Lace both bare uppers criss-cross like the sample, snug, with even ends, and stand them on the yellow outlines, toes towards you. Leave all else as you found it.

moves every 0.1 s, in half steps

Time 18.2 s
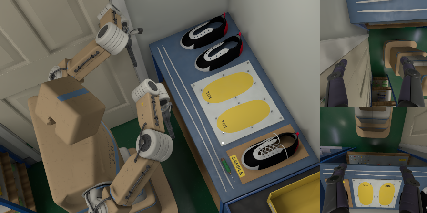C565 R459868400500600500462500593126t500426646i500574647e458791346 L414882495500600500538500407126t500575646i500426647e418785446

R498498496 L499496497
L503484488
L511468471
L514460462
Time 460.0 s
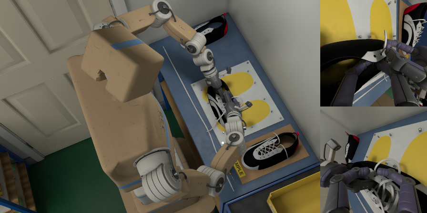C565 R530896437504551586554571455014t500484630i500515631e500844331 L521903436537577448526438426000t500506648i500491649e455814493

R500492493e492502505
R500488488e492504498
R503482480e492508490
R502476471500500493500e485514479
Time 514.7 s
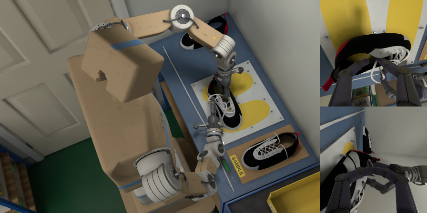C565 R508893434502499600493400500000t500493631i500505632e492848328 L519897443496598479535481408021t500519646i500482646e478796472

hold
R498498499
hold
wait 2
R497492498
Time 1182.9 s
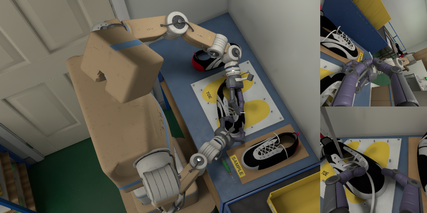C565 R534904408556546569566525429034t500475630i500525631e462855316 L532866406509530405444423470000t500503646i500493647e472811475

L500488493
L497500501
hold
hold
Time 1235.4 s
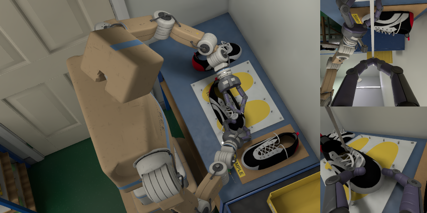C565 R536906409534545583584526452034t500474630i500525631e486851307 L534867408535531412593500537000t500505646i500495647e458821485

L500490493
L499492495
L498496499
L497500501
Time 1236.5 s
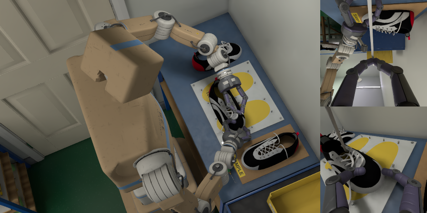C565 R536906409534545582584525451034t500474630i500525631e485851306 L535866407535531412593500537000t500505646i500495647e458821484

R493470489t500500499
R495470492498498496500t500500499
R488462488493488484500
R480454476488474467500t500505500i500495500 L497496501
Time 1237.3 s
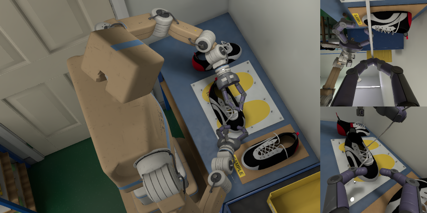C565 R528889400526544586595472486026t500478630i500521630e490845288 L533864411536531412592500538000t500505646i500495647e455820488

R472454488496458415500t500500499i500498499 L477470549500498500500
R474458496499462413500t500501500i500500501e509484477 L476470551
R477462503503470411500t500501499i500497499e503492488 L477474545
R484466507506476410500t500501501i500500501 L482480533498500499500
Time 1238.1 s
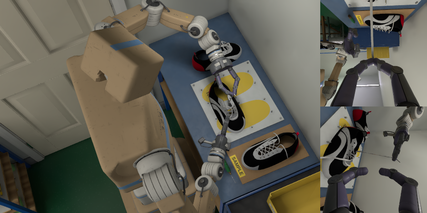C565 R521875402531510595501400510023t500480630i500519631e488845286 L528857424537531412592500539000t500505646i500495647e447816498

R500484531505510404500
R502484532505514404500
R502484534501520402500
R506486536498526403500
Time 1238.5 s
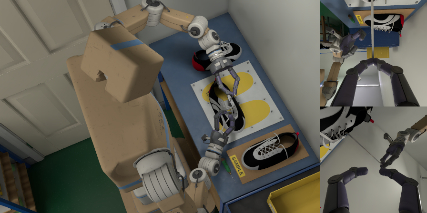C565 R523871409537484592438423512024t500480630i500520631e485850298 L528857424537531412592500539000t500505646i500495647e448816498

R508488540498534400500
R509488543497538397500
R505492534498532419500
R503494523497522447500
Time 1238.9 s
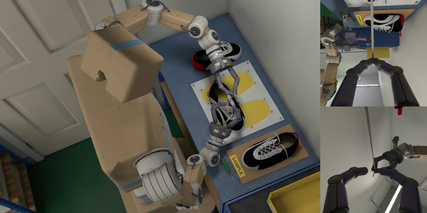C565 R525868417538460583408478532024t500480630i500520631e481853321 L528857424537531412592500539000t500505646i500495647e448816498

R502498508497510477500
hold
R500498496
R499498497500500500500
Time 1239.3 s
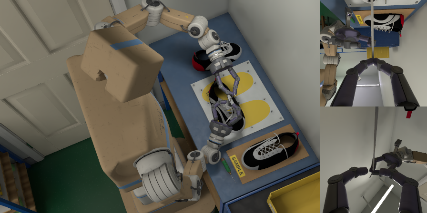C565 R525868419538457582408488536024t500480630i500520631e480852326 L528857424537531412592500539000t500505646i500495647e448816498

R499498497
hold
R500496500
R504490512502502501500
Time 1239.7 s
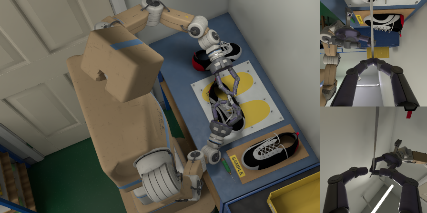C565 R525868419538457582408488536024t500480630i500520631e480852327 L528857424537530412592500539000t500505646i500495647e448816498

R512484526t500505500i500495500
R513484532502502501500
R512490526i500495500
R507494516t500503500i500495500
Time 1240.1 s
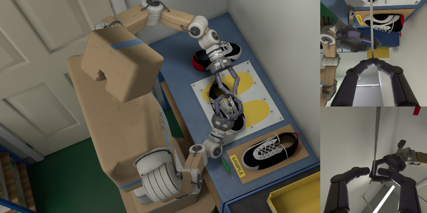C565 R528866425539456581408487537015t500484630i500516631e481851333 L528857424537530412592500539000t500505646i500495647e448816498

Rt500503500i500495500
R499496497i500495500
Rt500504500i500495500
Rt500504500i500495500
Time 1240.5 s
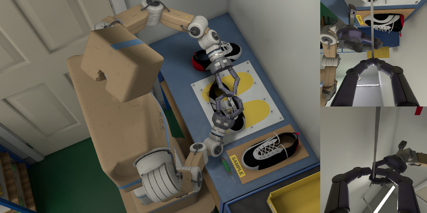C565 R528866426539456581408487537006t500488630i500510631e481850334 L528857424537530412592500539000t500505646i500495647e448816498

Rt500504500i500495500
Rt500504500i500495500
Rt500505500i500494500
Rt500505499i500494499
Rt500506499i500494499
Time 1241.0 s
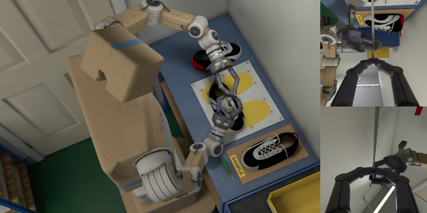C565 R528866426539456581408487537000t500492632i500506632e481850334 L528857424537530412592500539000t500505646i500495647e448816498

Rt500503497i500495496
Rt500505495i500491494
Rt500507494i500488492
hold
Li500532479
Lt500486492i500523486
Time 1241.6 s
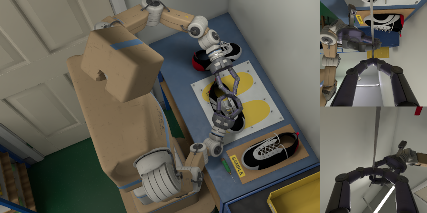C565 R528866426539456581408487537000t500493630i500504631e481850334 L528857424537530412592500539000t500505646i500495647e448816498

Lt500502497i500503495
Lt500512500i500489499
Lt500514501i500486500
Lt500512501i500486501
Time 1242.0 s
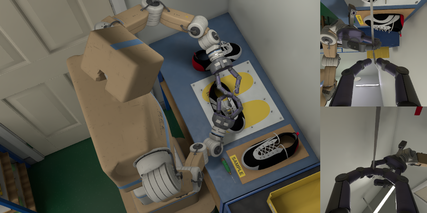C565 R528866426539456581408487537000t500493630i500504631e481850334 L528857424537530412592500539015t500517646i500485646e448816498

Lt500505501i500493501
Lt500501500i500498500
Lt500498500i500501500
hold
L497496498t500499500
L491482506
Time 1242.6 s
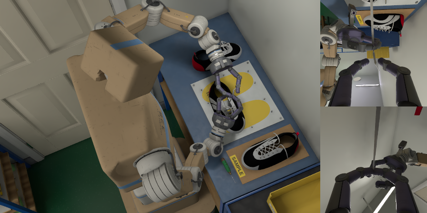C565 R528866426539456581408487537000t500493630i500504631e481850334 L527857424537530412592500539020t500519646i500482646e447816498

R499498497499498502500 L486472519
R497502498498496503500 L484480537502498504500
R492510498495486509500 L487502548506494513500
R480542502482458526500 L496536556513484536500
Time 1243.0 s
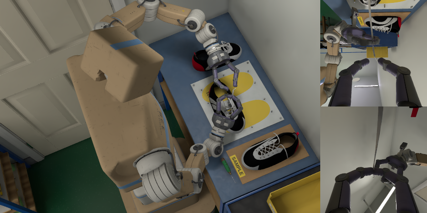C565 R528867426537459583407485534000t500493630i500504631e482851332 L525855432538534414591503541020t500519646i500482646e444813502

R468572502467432546500 L505564557523474559500
R468580499454428561500 L513582552530468570500
R473568495443438566500 L513588548533468569500
R480546495437456569500 L512588545536466564500
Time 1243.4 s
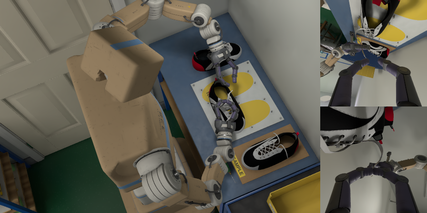C565 R521883427505493600412453501000t500493630i500504631e500846318 L527872443532564430573530561020t500519646i500482646e452808499

R485526493434474570500e591442466 L513580541537466558500
R496504491435492575500 L508550526528476538500
R506486487440510576500 L502516508
R510472487448524578500 L497500501505498503500
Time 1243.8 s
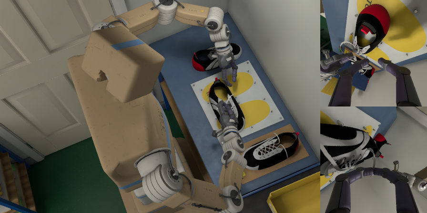C565 R520887426491529595442421518000t500493630i500504631e514836311 L529883450522582448552535578020t500519646i500482646e462806491

R512466488455534578500
R515464488465544580500
R516464489477552580500
R511470490485558578500
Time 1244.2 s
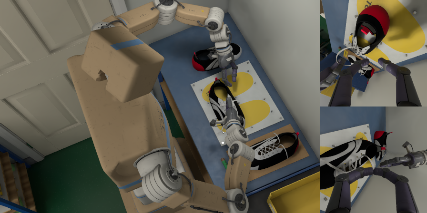C565 R523880423493550586508414551000t500493630i500504631e516834308 L529884450522583449552534578020t500519646i500482646e462806491

R508474491491560579500e485514491
R504482493499560579500e476520490
R501488494505560576500e467528489
R499492495511560577500
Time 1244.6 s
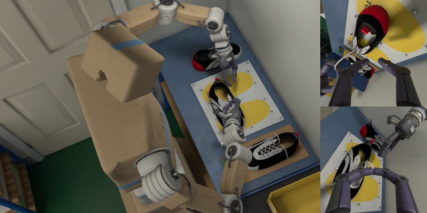C565 R525877421502550587571438534000t500493630i500504631e511838306 L529884450522583449552534578020t500519646i500482646e462806491

R496494495515560575500
R495498497519560577500
R492502498522560579500
R492506498528562585500
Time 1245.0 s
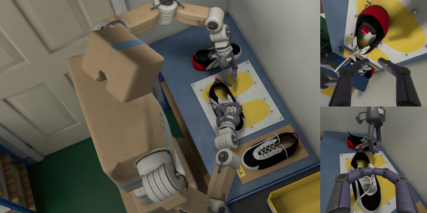C565 R525877421514543589599486491000t500493630i500504631e498846304 L529884450522583449552534578020t500519646i500482646e462806491

R489510498532562590500
R488514500534560586500
R486516501534556579500
R486514501530548563500
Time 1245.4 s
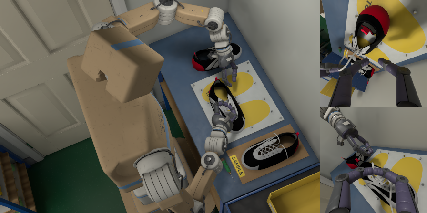C565 R523879421529534589576549457000t500493630i500504631e478853307 L529884450522583449552534578020t500519646i500482646e463806491

R485510502524536545500
R485502502517520515500e462502512
R486496503512504488500e486500503
R486492503505490461500e509498494
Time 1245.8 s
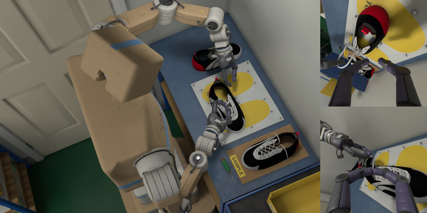C565 R520880422538527588560566454000t500493630i500504631e468854309 L529883450522583449552534578020t500519646i500482646e463806491

R486490503498478442500e528498489
R485488505494470426500e546494486
R484486507492466418500e559492487
R483488508491464415500
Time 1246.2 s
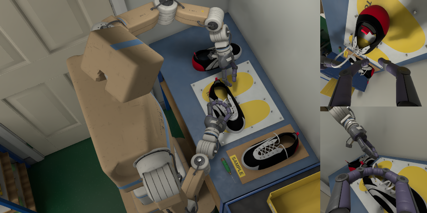C565 R518878424531514594590527467000t500493630i500504631e476853307 L529884450522583449552534578020t500519646i500482646e463806491

R480490509492464418500
R478492510492468425500
R472498511493472435500
R467504515497476444500
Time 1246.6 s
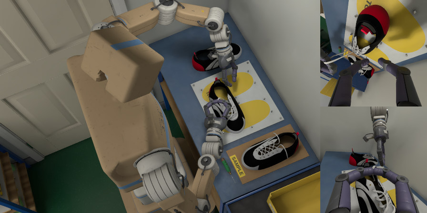C565 R513877426515508599596475488000t500493630i500504631e486851306 L529884450522583449552534578020t500519646i500482646e463806491

R465506516498478450500
R474504512499484467500
R487500506498492485500
R495498501499498495500
